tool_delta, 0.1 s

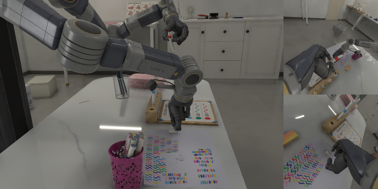R 102 381 736, 1 99 -14, -7 14 99, 15, tips 17 28 106, 16 73 110, 6 44 74, -10 40 66, -21 39 59. L 108 116 947, -48 60 -63, -85 -14 52, 1, tips 17 -34 106, 19 -55 108, 7 -45 62, -10 -43 56, -22 -41 51. Base. Camera 404, -1 33 95, 100 3 0

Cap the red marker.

R500496476500500500497t500501500i501494498m500500500r500500500l501500499 L500500500500500500499t501495498i502507496m500500500r500500500l500500501 B500500500
